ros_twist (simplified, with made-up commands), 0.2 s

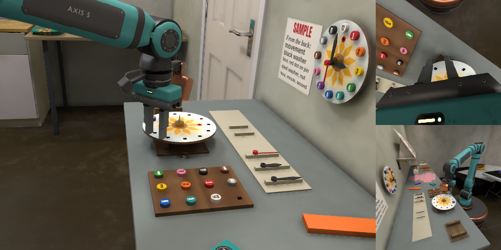R 452 174 73, 0 1 -100, -62 78 1, 30. Base. Camera 288 -531 414, 30 86 -41, 95 -31 5

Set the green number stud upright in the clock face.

twist: {linear: {x: -0.022, y: -0.183, z: -0.054}, angular: {x: 0.00, y: 0.00, z: 0.00}}
gripper: {position: 0.030}
cmd_vel: {linear: {x: 0.000, y: 0.000}, angular: {z: 0.00}}
